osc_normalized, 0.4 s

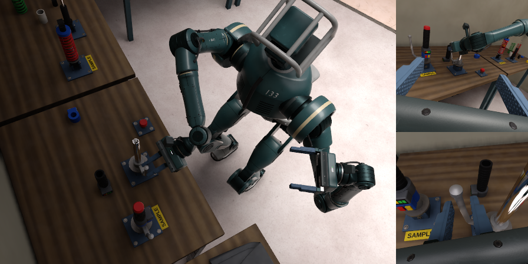R 611 -6 173, 83 -22 -52, -16 -97 15, 26. L 289 302 303, 67 -74 -7, -74 -67 0, 110. Base. Camera 830 344 1227, -37 -30 -88, -76 64 10

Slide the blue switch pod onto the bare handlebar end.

[-0.266, 0.040, 0.245, 0.018, -0.006, 0.017, 0.14, 0.000, 0.000, 0.000, 0.000, 0.000, 0.000, -1.00, 0.000, 0.000, 0.000]
